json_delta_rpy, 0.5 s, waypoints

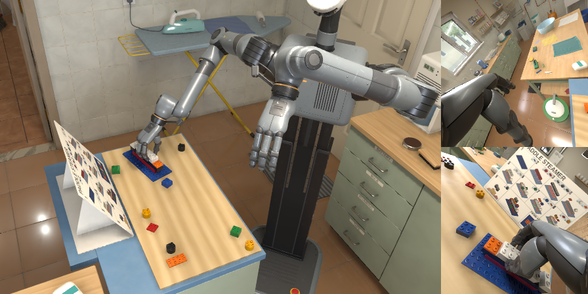R 231 -574 77, 1 1 -100, 90 -44 1, 25, tips 17 25 123, 25 67 124, 6 67 124, -14 43 56. L 591 -43 539, 0 0 -100, -100 0 0, 96, tips 17 13 122, 29 -106 123, 6 -107 125, -18 -107 121. Camera 1415 115 1191, -75 -25 -62, -35 93 5

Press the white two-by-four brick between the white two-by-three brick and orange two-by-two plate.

{"right": {"position": {"x": 0.1, "y": -0.3, "z": -17.9}, "rotation": {"roll": 0.4, "pitch": 0.2, "yaw": -0.5}, "grip": 0.11, "thumb": {"thumb_x": 4.2, "thumb_y": 31.2, "thumb_z": -11.1}, "index": {"index_x": -0.9, "index_y": -15.4, "index_z": -5.0}, "middle": {"middle_x": 0.0, "middle_y": -14.3, "middle_z": -6.0}, "ring": {"ring_x": 0.1, "ring_y": 0.1, "ring_z": 0.0}}, "left": {"position": {"x": -2.0, "y": 2.3, "z": -0.5}, "rotation": {"roll": 0.1, "pitch": 0.0, "yaw": -0.1}}}
